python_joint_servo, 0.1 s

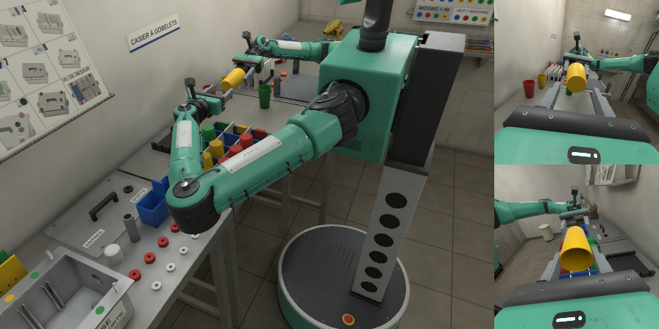R joints 61 47 -59 116 -54 41 -48, 504 -18 1104, -5 98 -20, 100 5 -1, 58. L joints 69 64 -76 119 -10 33 -90, 498 104 1108, 4 -100 0, -100 -4 1, 64. Torso joints 619. Base. Camera -105 993 1618, 40 -68 -61, -88 -48 -4
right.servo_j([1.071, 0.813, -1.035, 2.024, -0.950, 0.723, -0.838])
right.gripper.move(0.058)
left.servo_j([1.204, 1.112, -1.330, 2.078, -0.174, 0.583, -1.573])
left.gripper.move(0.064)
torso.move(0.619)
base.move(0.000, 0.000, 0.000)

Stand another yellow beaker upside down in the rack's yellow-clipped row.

right.servo_j([1.069, 0.812, -1.035, 2.024, -0.949, 0.723, -0.840])
right.gripper.move(0.048)
left.servo_j([1.213, 1.074, -1.350, 2.089, -0.185, 0.525, -1.569])
